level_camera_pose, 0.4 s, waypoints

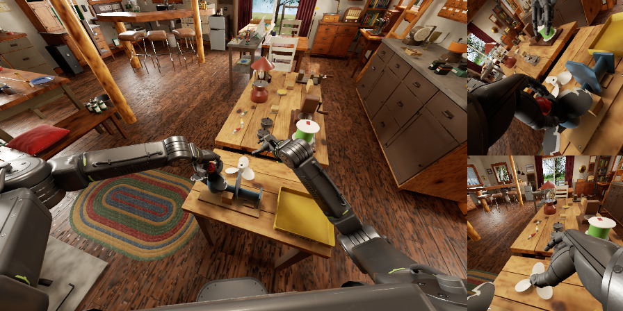R 91 444 442, -65 71 28, 41 1 91, 35, tips 13 7 104, 13 72 105, 5 37 62, -8 33 55, -18 33 50. L -90 493 366, 0 100 -1, -62 -1 -79, 48, tips 13 -11 105, 20 -67 105, 7 -75 106, -8 -33 55, -18 -33 50. Base. Camera 715, -1 75 67, 100 1 0
R523611360435571528541501591035t500500500i500500500m500500500r500500500l500500500 L478623341500600499438499421048t500500500i500500500m500500500r500500500l500500500 B500500500

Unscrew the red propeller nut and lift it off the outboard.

R522611360435571529541500591035m501500500l500500499 L468623343500600500438500421034m498508500
